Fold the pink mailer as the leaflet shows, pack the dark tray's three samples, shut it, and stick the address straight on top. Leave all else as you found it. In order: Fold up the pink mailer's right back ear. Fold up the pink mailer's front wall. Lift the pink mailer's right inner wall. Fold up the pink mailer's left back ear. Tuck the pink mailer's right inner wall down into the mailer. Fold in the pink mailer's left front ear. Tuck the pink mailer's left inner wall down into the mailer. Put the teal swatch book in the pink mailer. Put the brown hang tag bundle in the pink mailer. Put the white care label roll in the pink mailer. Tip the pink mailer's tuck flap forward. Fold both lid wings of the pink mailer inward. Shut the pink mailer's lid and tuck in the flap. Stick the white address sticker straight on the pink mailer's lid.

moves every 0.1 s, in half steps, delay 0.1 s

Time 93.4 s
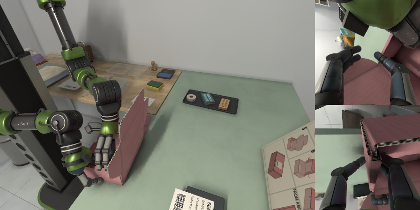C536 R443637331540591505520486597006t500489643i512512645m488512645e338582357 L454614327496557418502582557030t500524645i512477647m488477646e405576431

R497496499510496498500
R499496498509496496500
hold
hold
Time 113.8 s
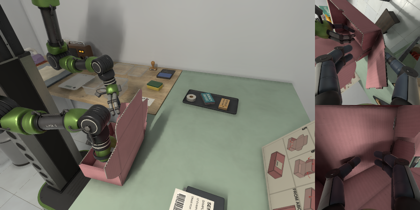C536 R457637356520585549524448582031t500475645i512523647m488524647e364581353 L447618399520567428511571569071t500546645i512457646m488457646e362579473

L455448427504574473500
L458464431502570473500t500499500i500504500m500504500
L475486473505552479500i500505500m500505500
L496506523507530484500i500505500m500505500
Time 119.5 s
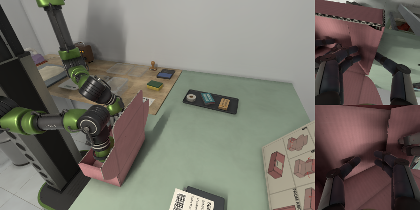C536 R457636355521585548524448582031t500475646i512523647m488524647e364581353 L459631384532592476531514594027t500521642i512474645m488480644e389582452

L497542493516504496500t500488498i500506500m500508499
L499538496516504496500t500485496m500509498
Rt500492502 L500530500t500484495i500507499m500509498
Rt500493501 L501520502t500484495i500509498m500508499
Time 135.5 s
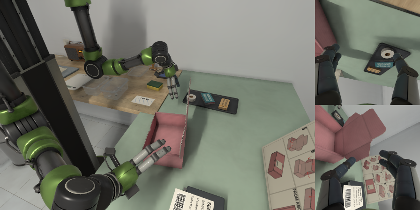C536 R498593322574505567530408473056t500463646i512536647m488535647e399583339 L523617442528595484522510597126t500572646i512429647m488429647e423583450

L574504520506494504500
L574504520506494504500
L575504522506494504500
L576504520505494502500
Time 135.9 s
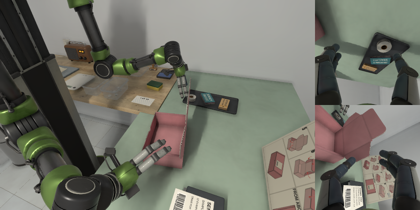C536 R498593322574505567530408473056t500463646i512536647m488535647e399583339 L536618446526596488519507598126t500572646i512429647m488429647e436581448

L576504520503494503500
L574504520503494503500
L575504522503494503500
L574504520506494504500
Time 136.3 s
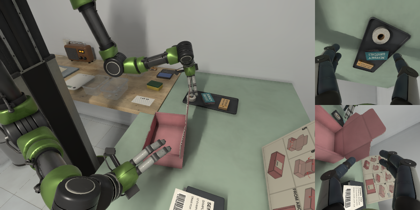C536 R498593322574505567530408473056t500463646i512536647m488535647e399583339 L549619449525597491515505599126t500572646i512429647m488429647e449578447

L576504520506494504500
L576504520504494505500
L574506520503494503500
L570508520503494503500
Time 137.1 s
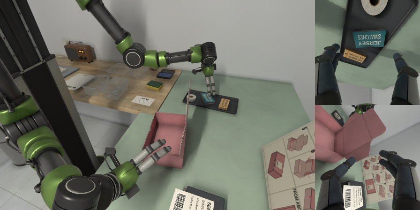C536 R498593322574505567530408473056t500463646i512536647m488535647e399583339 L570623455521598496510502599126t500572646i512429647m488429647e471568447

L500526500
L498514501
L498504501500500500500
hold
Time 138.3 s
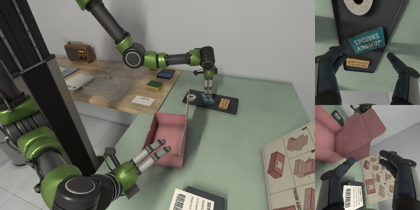C536 R498593322574505567530408473056t500463646i512536647m488535647e399583339 L570627455515599494542499591086t500552646i512449647m488450647e468569448

L496498500507550506500t500497500i500502500m500503500
L496498500507550506500t500499500i500502500m500502500
L498496501507550506500t500498500i500502500m500502500
L496496501506550504500t500492500i500506500m500506500
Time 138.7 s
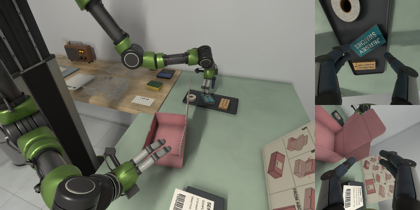C536 R498593322574505567530408473056t500463646i512536647m488535647e399583339 L570627455509599495566498575077t500548646i512453647m488454647e467570449

L496496501506550504500t500500499i500501500m500501500
L496498500506550504500t500494500i500505500m500505500
L497498499507550506500t500502500i500499500m500498500
L496498500507550506500
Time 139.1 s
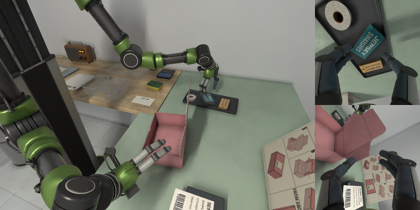C536 R498593322574505567530408473056t500463646i512536647m488535647e399583339 L569627455505600496585498553068t500543646i512457647m488458647e465571450

L496498500507550506500
L496500501506548504500
L498504501504544505500
L498504501503530503500
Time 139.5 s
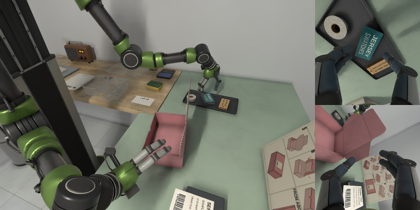C536 R498593322574505567530408473056t500463646i512536647m488535647e399583339 L569627455501600499596499528073t500546646i512455647m488455647e465571451

hold
hold
hold
hold
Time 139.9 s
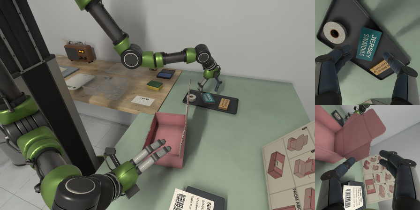C536 R498593322574505567530408473056t500463646i512536647m488535647e399583339 L569628455500600500598500522073t500546646i512455647m488455647e465571451

hold
hold
L497498499
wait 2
L496526500
L494552502
L493566503
L495560504
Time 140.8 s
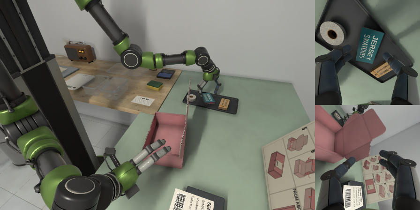C536 R498593322574505567530408473056t500463646i512536647m488535647e399583339 L569634455500600500598500522073t500546646i512455647m488455647e465571451

L496540501
Lt500496500i500504500m500504500
Lm500505500
Lt500496500i500505500m500505500
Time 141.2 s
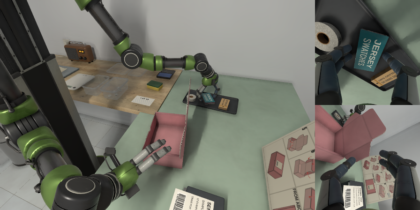C536 R498593322574505567530408473056t500463646i512536647m488535647e399583339 L568639455500600500598500522068t500543646i512458647m488458647e465571451

Lt500495500i500505500m500505500
L498498501t500495500i500505500m500505500
Lt500495500i500505500m500505500
Lt500495500i500505500m500505500
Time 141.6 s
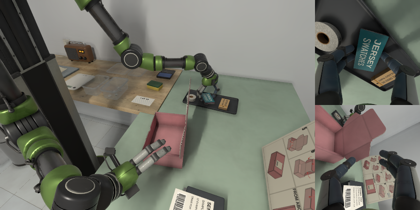C536 R498593322574505567530408473056t500463646i512536647m488535647e399583339 L568639455500600500598500522058t500538646i512462647m488463647e465571451

Lt500499500i500505500m500501500
Li500505500
Li500505500
Li500506500
Lt500497499i500502499m500502499
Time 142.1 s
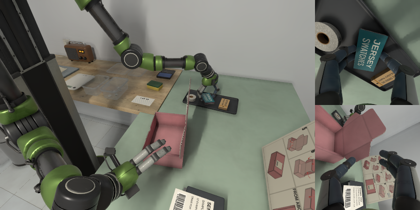C536 R498593322574505567530408473056t500463646i512536647m488535647e399583339 L568639455500600500598500522055t500538646i512468647m488464647e465571451

Lt500491498i500505499m500506499
Lt500486497i500508498m500509499
Lt500486498i500510498m500510499
Lt500486498i500512498m500511499
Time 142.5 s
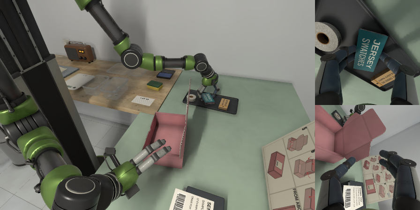C536 R498593322574505567530408473056t500463646i512536647m488535647e399583339 L568639455500600500598500522052t500535645i512468647m488465647e465571451

L498496501m500512498
L498486501
L498472501
L498446501
L498428501
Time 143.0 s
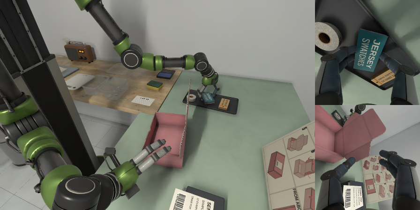C536 R498593322574505567530408473056t500463646i512536647m488535647e399583339 L568637455500600500598500522051t500535645i512468647m488465647e465571451

L498438501
hold
hold
L498494501
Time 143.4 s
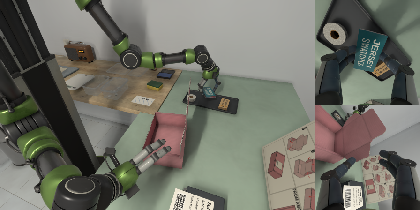C536 R498593322574505567530408473056t500463646i512536647m488535647e399583339 L568628455500600500598500522051t500535645i512468647m488465647e464571451

hold
hold
L451486489500488500500
L403474478500476500500
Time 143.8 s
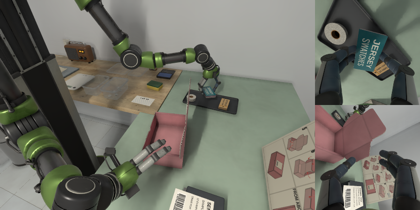C536 R498593322574505567530408473056t500463646i512536647m488535647e399583339 L567627455500600500597500523051t500535645i512468647m488465647e463572451

L364466469500466500500
L350460468500462500500
L346460468500460500500
L348460467501460502500
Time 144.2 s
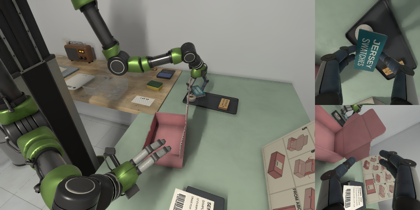C536 R498593322574505567530408473056t500463646i512536647m488535647e399583339 L545622450501600500591499541051t500535645i512468647m488465647e443580449

L350462466499460503500
L354462460499460503500
L374470440499460503500
L398480413501460502500
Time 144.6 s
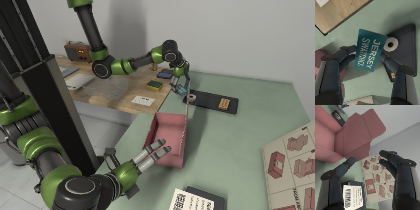C536 R498593322574505567530408473056t500463646i512536647m488535647e399583339 L522616443501600500580500561051t500535645i512468647m488465647e425583449

L423490384497464499500
L443496363494468496500
L455500352491474493500
L467502348489476494500
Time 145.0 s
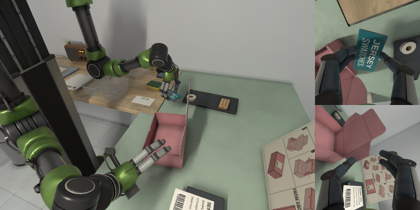C536 R498593322574505567530408473056t500463646i512536647m488535647e399583339 L511615423503600498567499574051t500535645i512468647m488465647e424583449

L477502346486478492500
L486502342484478493500
L490502343484478493500
L494504346485478495500
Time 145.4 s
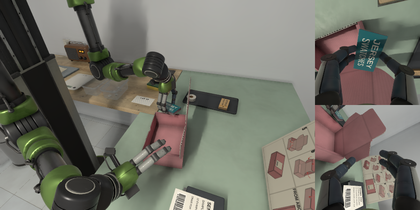C536 R498593322574505567530408473056t500463646i512536647m488535647e399583339 L509615397509599492557502582051t500535645i512468647m488465647e430582442

L491516360491480499500
L490530380497480503500
L488554414503482507500
L491572450505482509500
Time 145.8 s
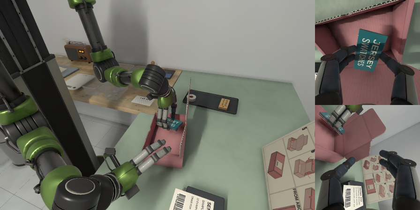C536 R498594322575505567530408473056t500463646i512536647m488535647e399583339 L508620377509599490547504588051t500535645i512468647m488465647e438579430

L495586476511480511500
L499588492512478515500
L499576498511480513500
L500558500509486512500
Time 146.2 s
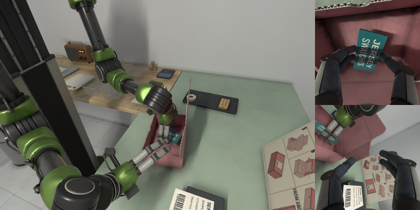C536 R498593322575505567530408473056t500463646i512536647m488535647e399583339 L507634373503600497536501593051t500535645i512468647m488465647e443576424

L498534501505492507500
L499516503t500490498i500509498m500508498
Lt500497500i500503500m500503500
Lt500501500i500499500m500499500
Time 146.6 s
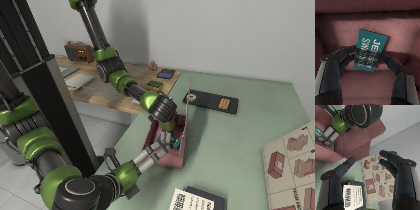C536 R498593322574505567530408473056t500463646i512536647m488535647e399583339 L507638373500600500533500594052t500536645i512468647m488465646e445575422

Lt500502500i500498500m500498500
Lt500503500i500497500m500497500
Lt500504500i500496500m500496500
Lt500506500i500492500m500495500
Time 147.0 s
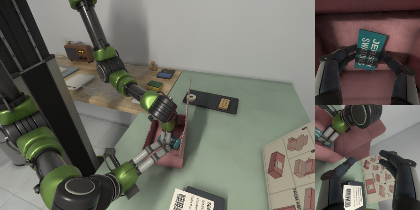C536 R498593322574505567530408473056t500463646i512536647m488535647e399583339 L507639373500600500533500594059t500539645i512465647m488462647e445575422

Lt500504500
hold
hold
hold
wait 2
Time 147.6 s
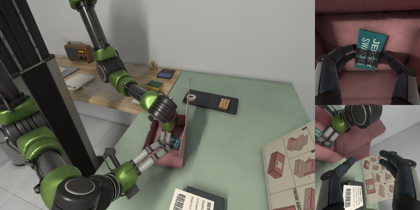C536 R498593322574505567530408473056t500463646i512536647m488535647e399583339 L507639373500600500533500594068t500543645i512458647m488458647e445575422

hold
L499500503
hold
L501500504
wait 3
L497462503493508494500
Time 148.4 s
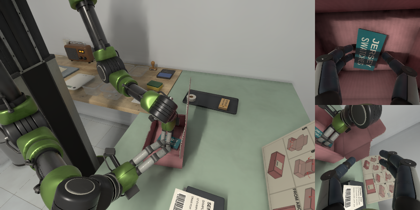C536 R498593322574505567530408473056t500463646i512536647m488535647e399583339 L507639374500600500533500594068t500543645i512458647m488458647e445575422

L495424504487516488500
L495398508483524483500
L493394522479526480500t500502500i500498500m500499500
L493414554478516481500
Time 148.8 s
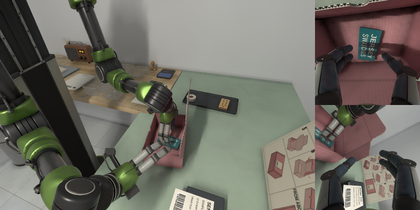C536 R498593322574505567530408473056t500463646i512536647m488535647e399583339 L507625374507599491543505590068t500543645i512458647m488458647e439578428

L494436590476498482500t500501500
L493460619467464481500m500499500
L491472632458434480500
L492482634453410479500
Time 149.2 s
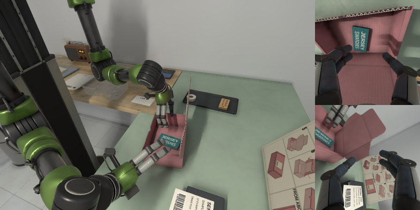C536 R498593322574505567530408473056t500463646i512536647m488535647e399583339 L507617390520595476532517593070t500544645i512457647m488457647e428582444

L495488631452400480500
L504494627453396479500
L513500622453396479500
L518502618455394479500
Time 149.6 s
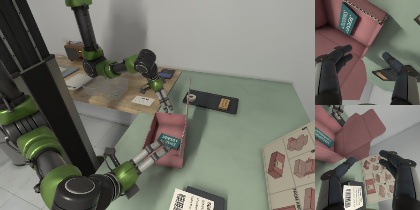C536 R498593322574505567530408473056t500463646i512536647m488535647e399583339 L508615411547583470482542589070t500544645i512457647m488457647e413582455

L520504617455394479500
L521506614455396477500
L522504612454398475500
L529504602452400476500
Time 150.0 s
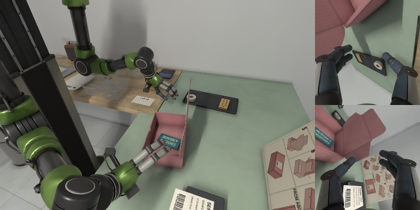C536 R498593322574505567530408473056t500463646i512536647m488535647e399582339 L512616429570570485446566553070t500544645i512457647m488457647e402581457

L542504591451400478500
L562506570452400480500
L582504552450400483500
L596504538451400485500
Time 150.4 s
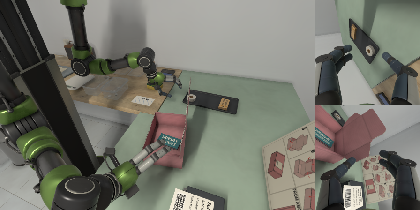C536 R498593322574505567530408473056t500463646i512536647m488535647e399582339 L521617443579560510440580499070t500544645i512457647m488457647e404581454

L603502529450402487500
L605502517449402490500
L605502504447402491500
L603502490446402493500
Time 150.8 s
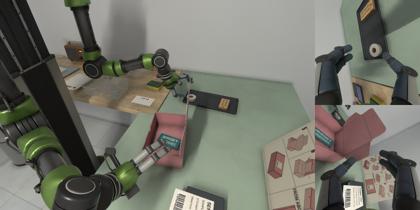C536 R498593322574505567530408473056t500463646i512536647m488535647e399583339 L539617447570561536461576447070t500544645i512457647m488457647e422583450

L605502477445402496500
L606502469445402496500
L605502468444404498500
L604502468442404499500
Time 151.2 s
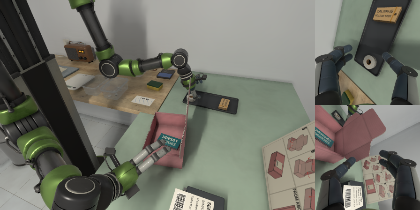C536 R498593322575505566530408473056t500463646i512536647m488535647e399583339 L556619443548573549502555416070t500544645i512457647m488457647e444579446

L604502470440406500500
L603502473440406500500
L601502474437406499500
L598504477435408499500
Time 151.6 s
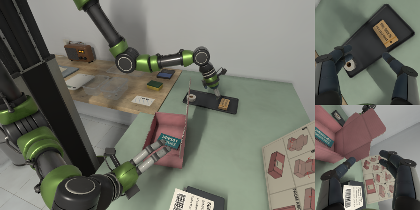C536 R498593322575505567530408473056t500463646i512536647m488535647e399583339 L573620438523588541549526417070t500544645i512457647m488457647e466570444

L593510479437414499500
L570528486452436499500
L543544490470460499500
L518540495
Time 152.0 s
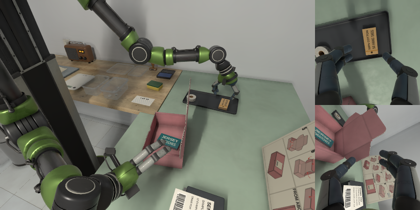C536 R498593322574505567530408473056t500463646i512536647m488535647e399583339 L585624435510597520579505438070t500544645i512457647m488457647e480561444

hold
hold
hold
hold
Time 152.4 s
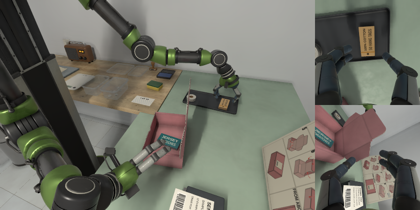C536 R498593322574505567530408473056t500463646i512536647m488535647e399583339 L586627434510598518580503441070t500544645i512457647m488457647e481560444

hold
L500528504
L499554509
L497566510
L498558507
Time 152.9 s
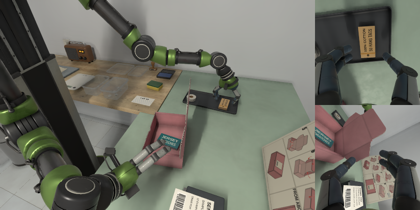C536 R498593322574505567530408473056t500463646i512536647m488535647e399583339 L586632435510598518580503440070t500544645i512457647m488457647e483558444

L497538503
Lt500496500i500504500m500504500
Lt500495500i500505500m500505500
L496500501t500495500m500505500
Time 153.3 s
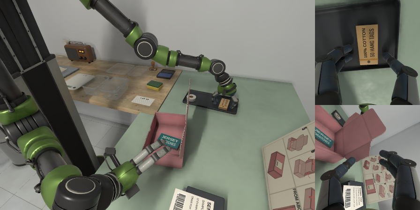C536 R498593322574505567530408473056t500463646i512536647m488535647e399583339 L586639436510598518580503440067t500543645i512458647m488459647e484557444

Lt500495500i500505500m500505500
Lt500495500i500505500m500505500
Lt500495500i500505500m500505500
Lt500495500i500505500m500505500
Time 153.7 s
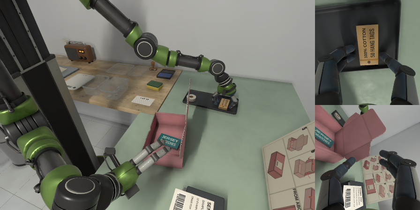C536 R498593322574505567530408473056t500463646i512536647m488535647e399583339 L586639436510598518580503440055t500536645i512464647m488464647e484557444

Lt500495500i500506500m500505500
Lt500495500i500506500m500505500
Lt500495500i500506500m500505500
Lt500499500i500501499m500505500
